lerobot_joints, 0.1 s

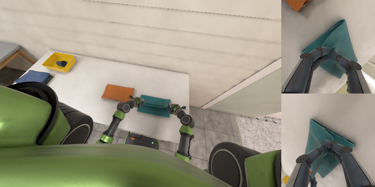R joints 8 -26 120 51 -47 121, 426 -167 870, 36 22 -90, -77 -47 -43, 0, tips 0 -11 146, 12 -3 145, -12 2 147. L joints -11 -26 119 43 -39 132, 415 81 870, 34 -27 -90, 71 -56 43, 0, tips 0 14 146, 12 -4 146, -12 -3 146. Torso joints 671. Base. Camera 95 15 1658, 47 11 -88, 22 -97 0
{"right_j1.pos": 7.9, "right_j2.pos": -26.3, "right_j3.pos": 119.7, "right_j4.pos": 51.5, "right_j5.pos": -47.5, "right_j6.pos": 120.6, "right_grip.pos": 0, "right_thumb_x.pos": 0.0, "right_thumb_y.pos": -11.0, "right_thumb_z.pos": 145.8, "right_index_x.pos": 11.5, "right_index_y.pos": -3.4, "right_index_z.pos": 145.2, "right_middle_x.pos": -11.5, "right_middle_y.pos": 2.2, "right_middle_z.pos": 146.7, "left_j1.pos": -10.8, "left_j2.pos": -26.0, "left_j3.pos": 119.3, "left_j4.pos": 42.7, "left_j5.pos": -38.8, "left_j6.pos": 131.9, "left_grip.pos": 0, "left_thumb_x.pos": 0.0, "left_thumb_y.pos": 13.9, "left_thumb_z.pos": 146.1, "left_index_x.pos": 11.5, "left_index_y.pos": -3.7, "left_index_z.pos": 145.9, "left_middle_x.pos": -11.5, "left_middle_y.pos": -3.0, "left_middle_z.pos": 145.6, "t1.pos": 670.8, "forward.pos": 0.0, "left.pos": 0.0, "turn_left.pos": 0.0}

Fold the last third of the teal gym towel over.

{"right_j1.pos": 10.2, "right_j2.pos": -29.8, "right_j3.pos": 117.4, "right_j4.pos": 60.0, "right_j5.pos": -45.3, "right_j6.pos": 110.4, "right_grip.pos": 0, "right_thumb_x.pos": 0.0, "right_thumb_y.pos": 6.0, "right_thumb_z.pos": 137.7, "right_index_x.pos": 11.5, "right_index_y.pos": -11.8, "right_index_z.pos": 140.5, "right_middle_x.pos": -11.5, "right_middle_y.pos": -10.8, "right_middle_z.pos": 140.3, "left_j1.pos": -10.8, "left_j2.pos": -29.5, "left_j3.pos": 117.2, "left_j4.pos": 50.8, "left_j5.pos": -34.4, "left_j6.pos": 122.9, "left_grip.pos": 0, "left_thumb_x.pos": 0.0, "left_thumb_y.pos": -4.7, "left_thumb_z.pos": 137.9, "left_index_x.pos": 11.5, "left_index_y.pos": 7.3, "left_index_z.pos": 141.0, "left_middle_x.pos": -11.5, "left_middle_y.pos": 7.9, "left_middle_z.pos": 140.9, "t1.pos": 670.8, "forward.pos": -0.1, "left.pos": 0.0, "turn_left.pos": 0.0}
